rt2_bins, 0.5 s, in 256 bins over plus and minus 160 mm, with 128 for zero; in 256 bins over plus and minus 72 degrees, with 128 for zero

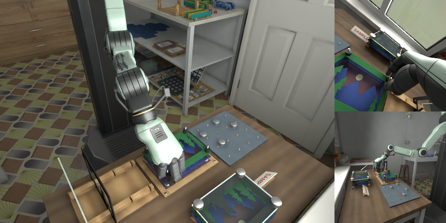R 735 -163 789, 0 0 -100, 100 3 0, 20, tips 19 36 148, 31 75 150, 8 76 150, -14 49 72. Base. Camera 1057 -388 1304, -65 45 -61, 57 82 1

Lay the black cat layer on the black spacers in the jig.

0 128 128 136 128 128 128 197 128 126 128 128 129 128 128 130 128 128 128 131 128 128 128
